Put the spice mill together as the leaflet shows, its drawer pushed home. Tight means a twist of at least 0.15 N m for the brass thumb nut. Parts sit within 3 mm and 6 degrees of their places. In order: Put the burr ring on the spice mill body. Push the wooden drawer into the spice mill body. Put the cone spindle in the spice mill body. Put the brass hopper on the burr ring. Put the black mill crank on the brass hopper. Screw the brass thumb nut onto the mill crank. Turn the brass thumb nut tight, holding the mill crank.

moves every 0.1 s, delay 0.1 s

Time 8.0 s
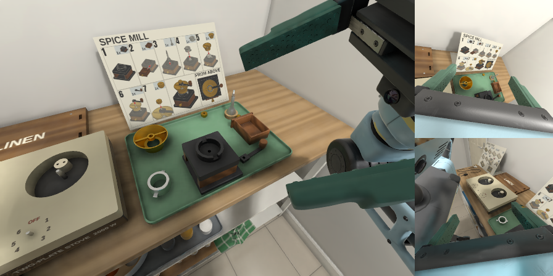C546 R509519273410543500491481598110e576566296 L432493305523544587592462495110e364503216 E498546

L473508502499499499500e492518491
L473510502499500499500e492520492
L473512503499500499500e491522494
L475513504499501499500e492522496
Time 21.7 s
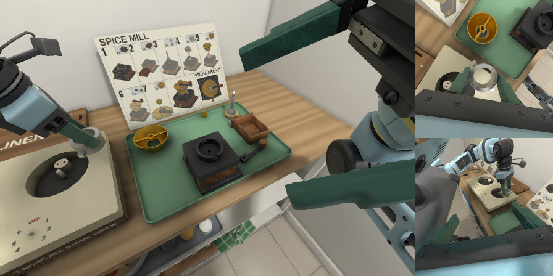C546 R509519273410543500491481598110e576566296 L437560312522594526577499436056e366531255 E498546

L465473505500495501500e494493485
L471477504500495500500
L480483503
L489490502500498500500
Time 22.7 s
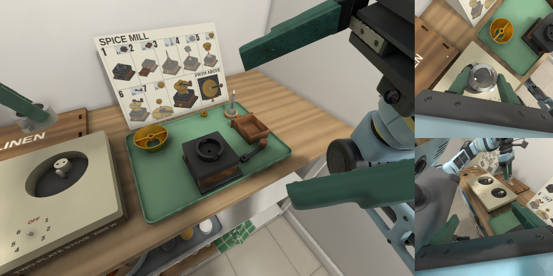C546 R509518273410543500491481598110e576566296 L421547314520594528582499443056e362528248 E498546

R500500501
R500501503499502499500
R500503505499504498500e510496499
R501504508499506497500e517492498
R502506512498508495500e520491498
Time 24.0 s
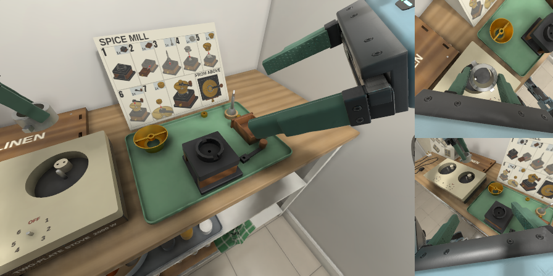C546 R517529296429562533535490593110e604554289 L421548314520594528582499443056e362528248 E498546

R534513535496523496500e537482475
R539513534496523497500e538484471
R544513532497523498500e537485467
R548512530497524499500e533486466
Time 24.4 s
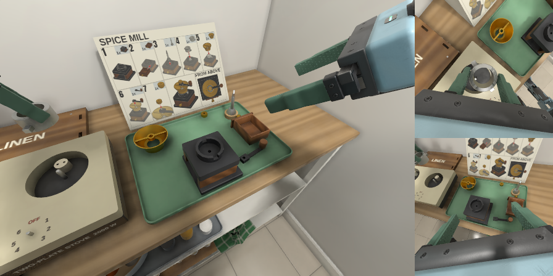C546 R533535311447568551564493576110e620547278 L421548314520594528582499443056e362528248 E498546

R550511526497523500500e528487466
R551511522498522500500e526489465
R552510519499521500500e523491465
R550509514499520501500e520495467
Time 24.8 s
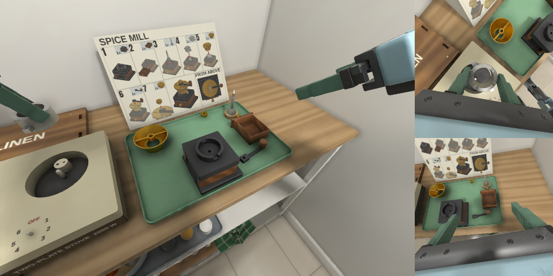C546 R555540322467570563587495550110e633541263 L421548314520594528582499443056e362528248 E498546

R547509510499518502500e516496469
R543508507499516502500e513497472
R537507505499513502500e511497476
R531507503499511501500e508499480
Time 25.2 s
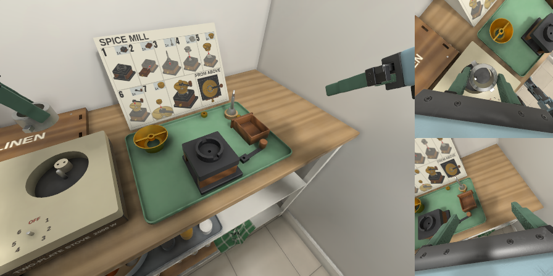C546 R575544326483571569597499526110e641539249 L421548314520594528582499443056e362528248 E498546

R525505501500509501500e506500484
R517503500500506501500e504500488
R509502500500503500500
hold
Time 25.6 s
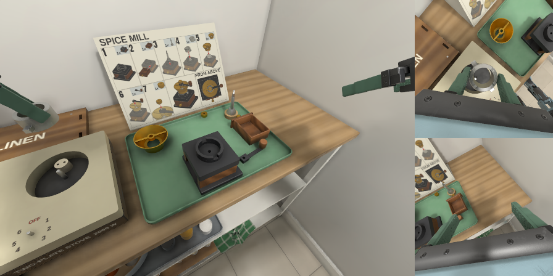C546 R584546327490571570599500515110e643539241 L421548314520594528582499443056e362528248 E498546

R501500500
R500500500
hold
R499501500500500500490
R496503503499499500500
R491506506497498500500
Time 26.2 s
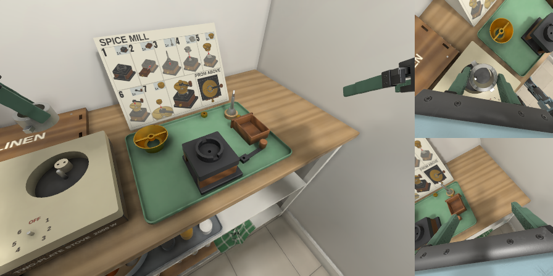C546 R584546327490571570599500514110e643539241 L421548314520594528582499443056e362528248 E498546

R484512512494497499500
R476518518492496498500
R470522523491496498500
R467523525490495498500e477500542
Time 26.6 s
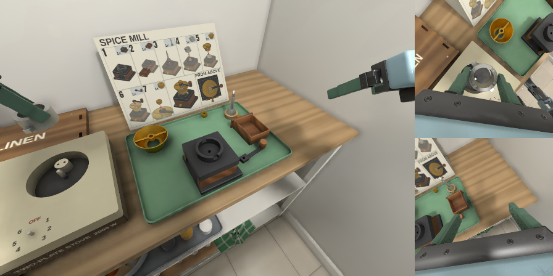C546 R578551332488576564598500519100e640540251 L421548314520594528582499443056e362528248 E498546

R466522525490494498500
R466522525490494498500
R466524525490495497500
R466523525491495497500
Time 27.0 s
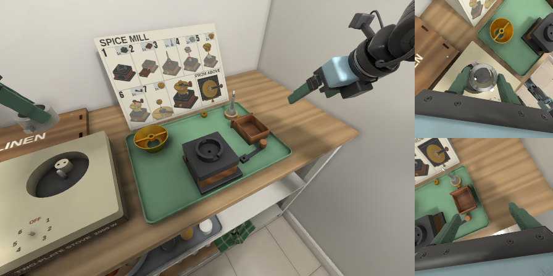C546 R563562343486586550596500527100e628541270 L421548314520594528582499443056e362528248 E498546

R468523524491494497500
R469524524490494497500
R471527523490494496500
R473529521490494495500
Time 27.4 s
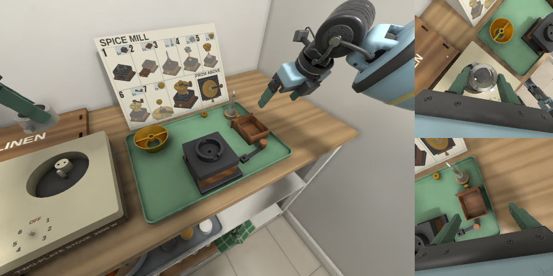C546 R548572354487593535594500535100e612543285 L421548314520594528582499443056e362528248 E498546

R477528517490495495500
R482525514492495496500
R489519509494496498500
R494512505497498499500
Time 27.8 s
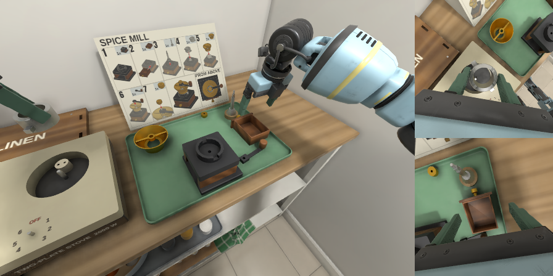C546 R538584362491598519590500543100e595545295 L421548314520594528582499443056e362528248 E498546

R498506502499499499500
hold
hold
hold
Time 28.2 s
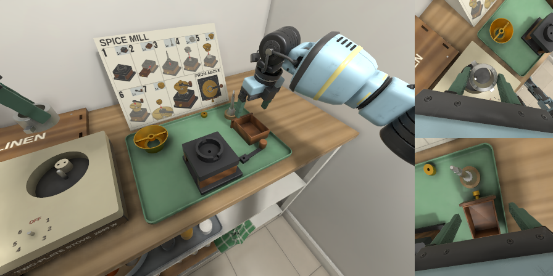C546 R536588363492599515589500545100e591546296 L421548314520594528582499443056e362528248 E498546

R499503500
R498507499
R496514497
R496519496500499500500
R496519497
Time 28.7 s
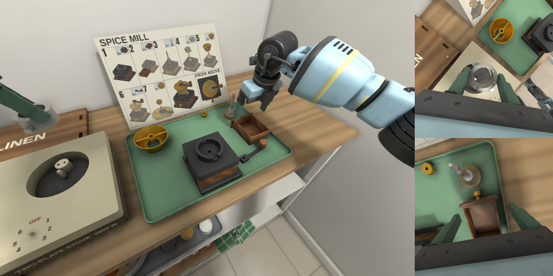C546 R535591363492598515589500545100e591547296 L421548314520594528582499443056e362528248 E498546

R497518499
R497515500
R498513501
R499509501
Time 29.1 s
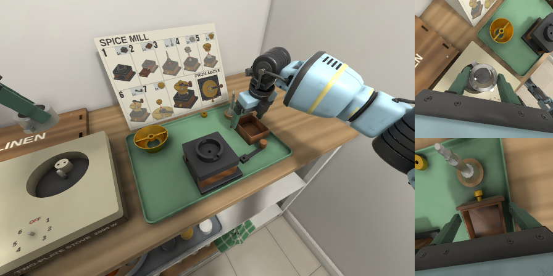C546 R534599362492598515589500546100e591551296 L421548314520594528582499443056e362528248 E498546

R500506500
R500502500
hold
R500502500500500500460
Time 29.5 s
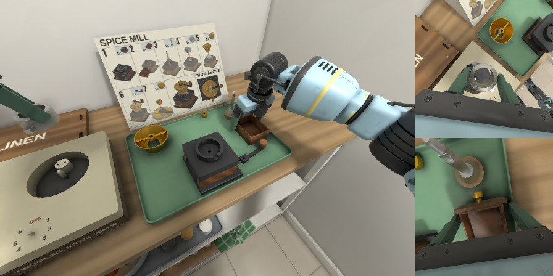C546 R533601362492598516589500546100e591553296 L421548314520594528582499443056e362528248 E498546

R500501500500500500460
R499501500500499500460
R500500500500500500460
R500500500500500500490
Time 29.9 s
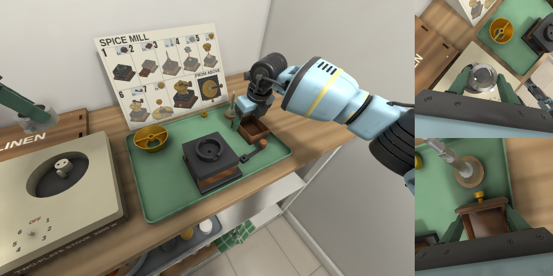C546 R533602362492598516589499546078e590553296 L421548314520594528582499443056e362528248 E498546

R500500500500500500490
R500500500500500500490
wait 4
R500497500
R500493499
R498486498500497500500
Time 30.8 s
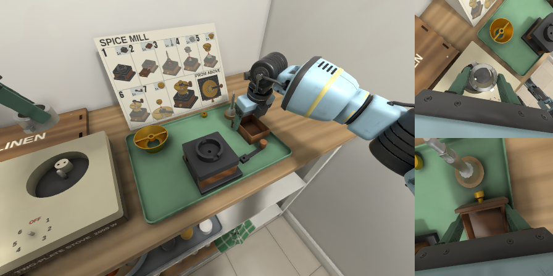C546 R533601362492598516589499546078e590552296 L421548314520594528582499443056e362528248 E498546

R496481496500494500500
R491478492500491500500
R487477489500488500500
R483476485500486500500
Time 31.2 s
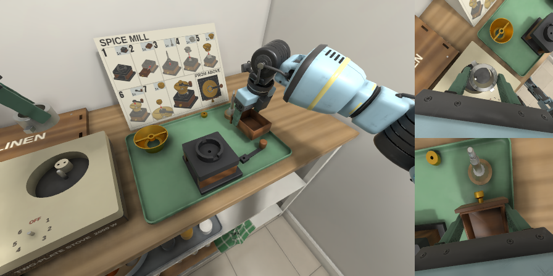C546 R531593360491598515583499555078e591549296 L421548314520594528582499443056e362528248 E498546

R479477482499484500500
R477478480500484500500
R474480478500484500500
R472481475500484500500e493489502
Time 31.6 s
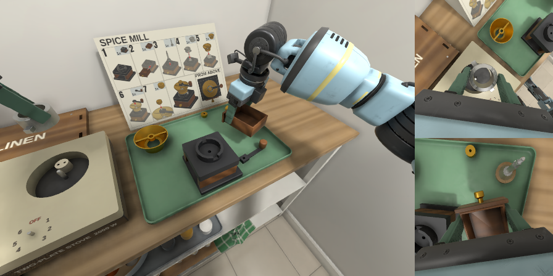C546 R521583352488598513568499573078e589545297 L421548314520594528582499443056e362528248 E498546

R470481474500484501500
R469483473499484500500
R468486472499485500500
R467489471500485500500
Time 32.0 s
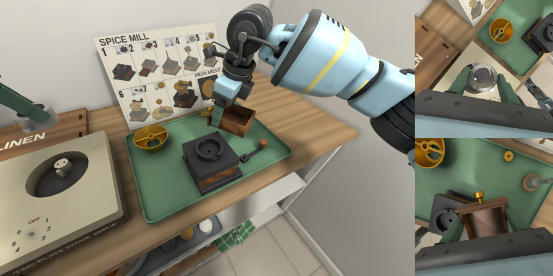C546 R508575340485598509548500588078e584540298 L421548314520594528582499443056e362528248 E498546

R467492470500484500500
R467495470500484500500
R466498470500484500500
R465499470500484500500
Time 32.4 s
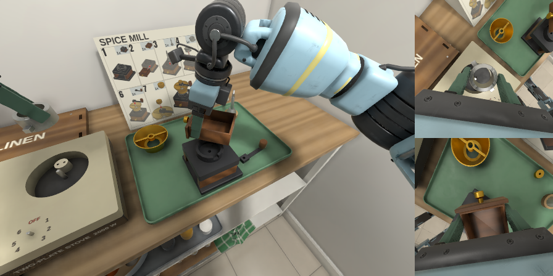C546 R494572327483598505526499597078e576539300 L421548314520594528582499443056e362528248 E498546

R466500470500484500500
R467501471500484500500
R468502472500485500500
R470505474500485500500
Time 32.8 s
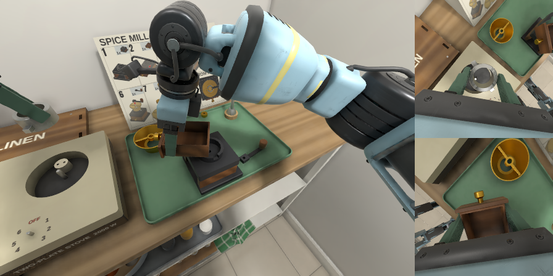C546 R479572314483599501501499600078e564538301 L421548314520594528582499443056e362528248 E498546

R472509475500484501500
R476515478499484501500
R480520481500484500500
R485527485500485500500
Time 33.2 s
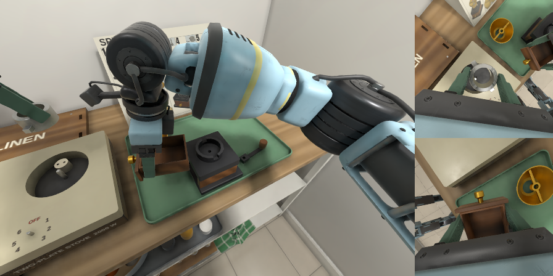C546 R467577303483598496477500597078e554541300 L421548314520594528582499443056e362528248 E498546

R490533488500486500500
R495533493500488500500
R501530497500491500500
R504522500
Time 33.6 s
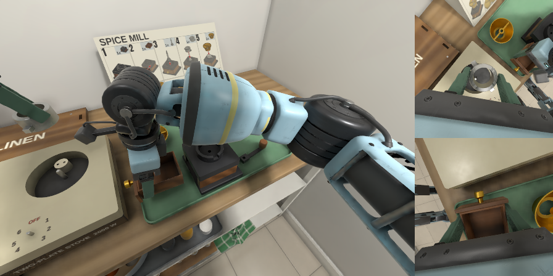C546 R463591299484598492458500591078e550548299 L421548314520594528582499443056e362528248 E498546

R505512501500499500500
R503505501
hold
hold
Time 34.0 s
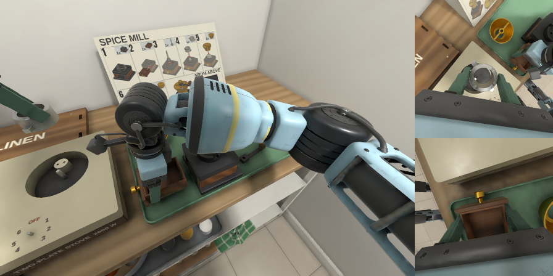C546 R465596299484598492456500590078e551552299 L421548314520594528582499443056e362528248 E498546

hold
R501498502499501503500
R502497503498503507500
R503497503497503508500
R503497503497503508500
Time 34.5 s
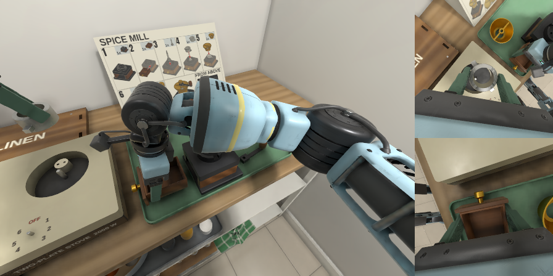C546 R465595300479597491458499591078e554553300 L421548314520594528582499443056e362528248 E498546

R503497504497504508500
R502497503497504508500
R502496503497503508500
R503497503497503507500
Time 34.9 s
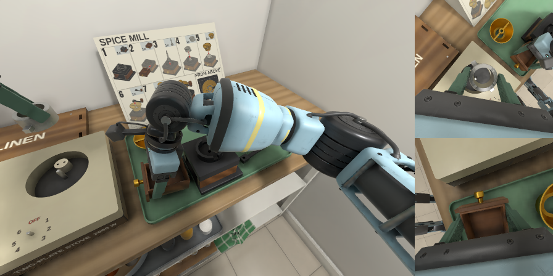C546 R466594301467593488463499593078e561557300 L421548314520594528582499443056e362528248 E498546

R504497503497502505500
R505498503498501503500
R506498503499500503500
R506498502
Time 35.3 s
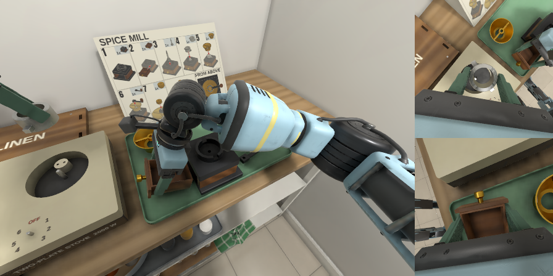C546 R468593303459590485466500594078e566560299 L421548314520594528582499443056e362528248 E498546

R503497501500500501500
R501496500
R500495500
R500496501500500499500
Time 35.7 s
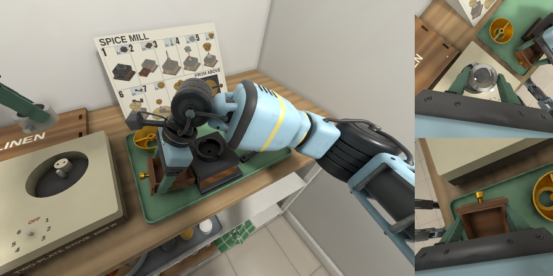C546 R469591303457589485466499594078e568560299 L421548314520594528582499443056e362528248 E498546

R501499502502500495500
R502502504504500491500
R502503505505500492500
R501502504504500495500
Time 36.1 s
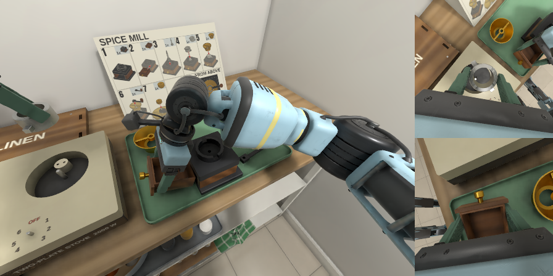C546 R469592304462591486466501594078e566558299 L421548314520594528582499443056e362528248 E498546

R501501503503499496500
R501501503502499496500
R503501503503498495500
R505502503503497495500
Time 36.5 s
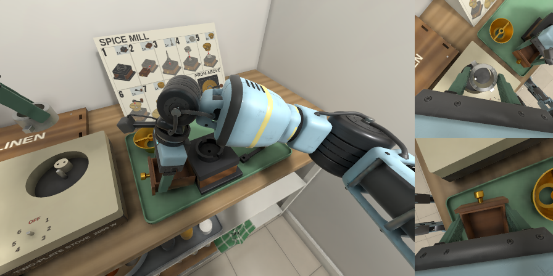C546 R469593305468594488466500594078e563556300 L421548314520594528582499443056e362528248 E498546

R506502503503496495500
R507503502503495495500
R509504502504495494500
R509505501504494494500
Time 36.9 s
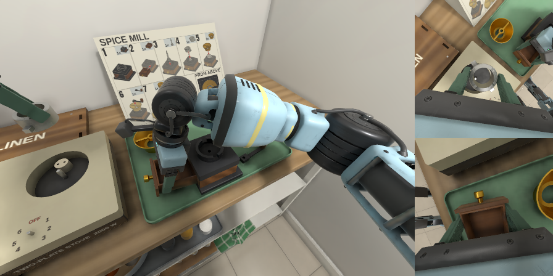C546 R471595305475596489462500592078e562555300 L421548314520594528582499443056e362528248 E498546

R506503501
hold
hold
hold
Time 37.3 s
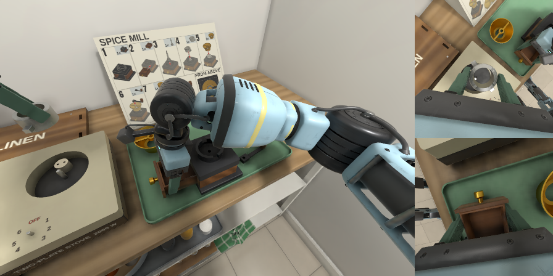C546 R474596305480598491457500590078e562554300 L421548314520594528582499443056e362528248 E498546

R503501501501499499500
R506501502501498498500
R510501504501498498500
R514502506501498498500
R516501507
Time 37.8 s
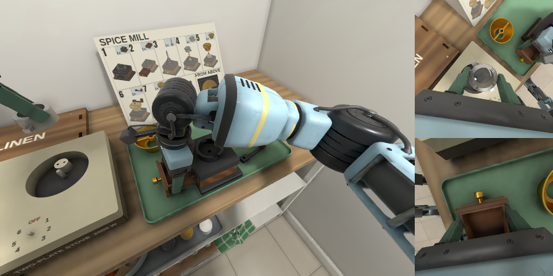C546 R476596306482598492456500590078e563553300 L421548314520594528582499443056e362528248 E498546

R515500507501499499500
R512500505
R507500503
hold
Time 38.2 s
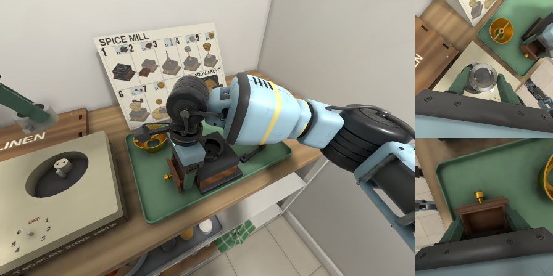C546 R483597308484598492454499589078e568553300 L421548314520594528582499443056e362528248 E498546

hold
hold
R500500500500500500530
hold
hold
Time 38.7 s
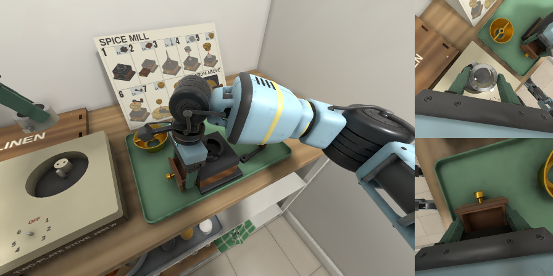C546 R483597309484598492454499589078e569553300 L421548314520594528582499443056e362528248 E498546

hold
hold
hold
R499500499
R497500498501500498500
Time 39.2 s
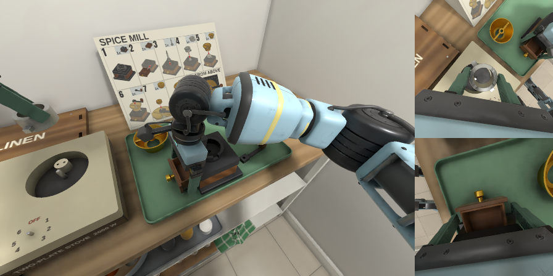C546 R483597309484598492454499589108e569553300 L421548314520594528582499443056e362528248 E498546

R493500496502500496500
R489501495503500494500
R487501494504500493500
R487500493504501493500
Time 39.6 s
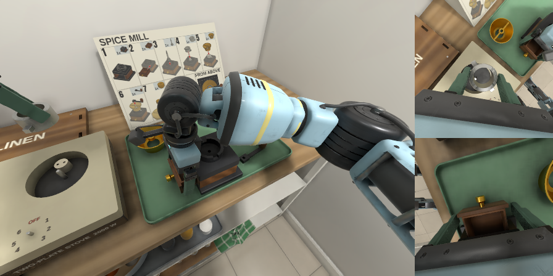C546 R480597307490599495454500589108e564551300 L421548314520594528582499443056e362528248 E498546

R489500494503500494500
R492501496502500495500
R495500498501500497500
hold
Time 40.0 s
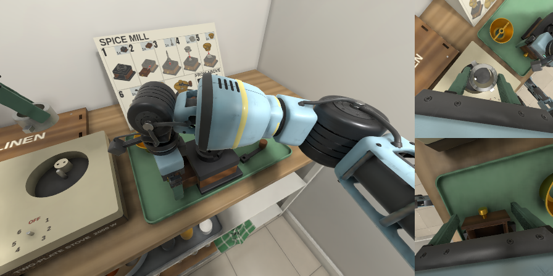C546 R476597305499600500454500589108e555549300 L421548314520594528582499443056e362528248 E498546

hold
R500500500500500500460
R500500500500500500460
R500500499500500500460
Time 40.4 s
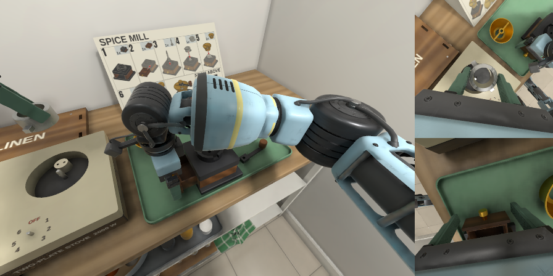C546 R475597305500600500454500589099e553548300 L421548314520594528582499443056e362528248 E498546

R500500500500500500460
R500500500500500500461
hold
hold
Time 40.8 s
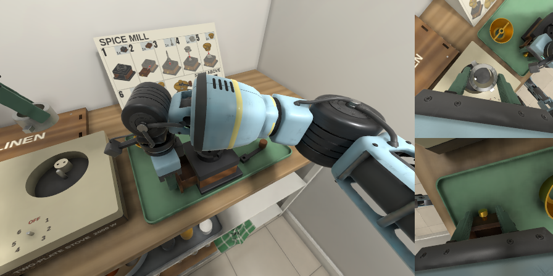C546 R475597305500600500454500589042e553548300 L421548314520594528582499443056e362528248 E498546

hold
R501500500
R503500501
R505500503
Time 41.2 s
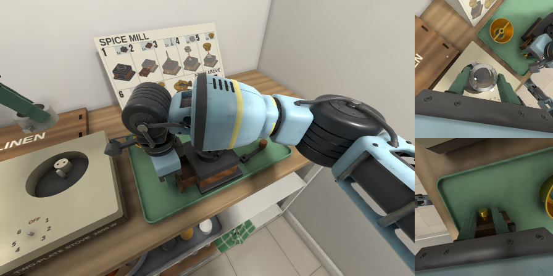C546 R475597305500600500454500589032e553548300 L421548314520594528582499443056e362528248 E498546

R510500505
R515500507
R517500508
R516500508
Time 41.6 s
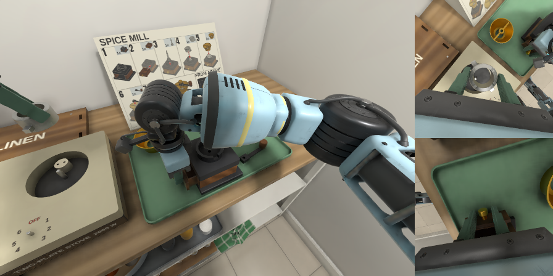C546 R480597307500600500454500589032e558548300 L421548314520594528582499443056e362528248 E498546

R513500507
R510500505
R506500503
R505500502
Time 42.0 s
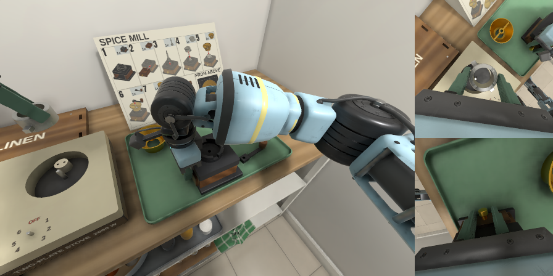C546 R485597310500600500454500589031e563549301 L421548314520594528582499443056e362528248 E498546

hold
hold
R503497502
R500492500
R496485498
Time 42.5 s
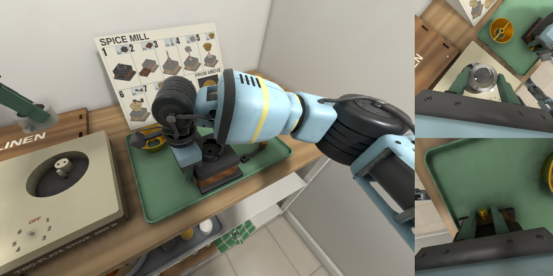C546 R485597310500600500454500589032e564548301 L421548314520594528582499443056e362528248 E498546

R492480497500501501508
R492477498499504502500
R495475502498506504500
R501475508498509506500
